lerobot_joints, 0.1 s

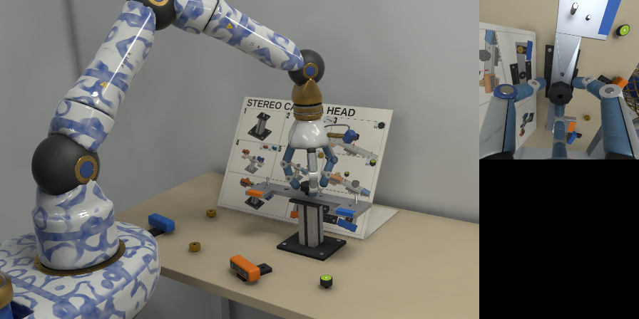R joints -2 38 -37 94 27 57 158, 514 -205 145, 2 0 -100, -92 39 -1, 49, tips 0 -32 147, 28 16 146, -28 17 146. Torso joints 536. Base. Camera -533 -855 603, 74 60 -30, 61 -79 -7
{"j1.pos": -1.8, "j2.pos": 38.0, "j3.pos": -37.4, "j4.pos": 93.7, "j5.pos": 27.3, "j6.pos": 56.8, "j7.pos": 157.9, "grip.pos": 34, "thumb_x.pos": 0.0, "thumb_y.pos": -32.1, "thumb_z.pos": 146.6, "index_x.pos": 28.3, "index_y.pos": 15.9, "index_z.pos": 146.4, "middle_x.pos": -28.0, "middle_y.pos": 17.0, "middle_z.pos": 146.4, "t1.pos": 535.9, "forward.pos": 0.0, "left.pos": 0.0, "turn_left.pos": 0.0}

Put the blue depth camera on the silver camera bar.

{"j1.pos": -2.5, "j2.pos": 35.6, "j3.pos": -37.8, "j4.pos": 93.1, "j5.pos": 25.3, "j6.pos": 59.2, "j7.pos": 156.1, "grip.pos": 39, "thumb_x.pos": 0.0, "thumb_y.pos": -36.1, "thumb_z.pos": 146.6, "index_x.pos": 31.3, "index_y.pos": 17.9, "index_z.pos": 146.4, "middle_x.pos": -31.1, "middle_y.pos": 18.0, "middle_z.pos": 146.3, "t1.pos": 535.9, "forward.pos": 0.0, "left.pos": 0.0, "turn_left.pos": 0.0}
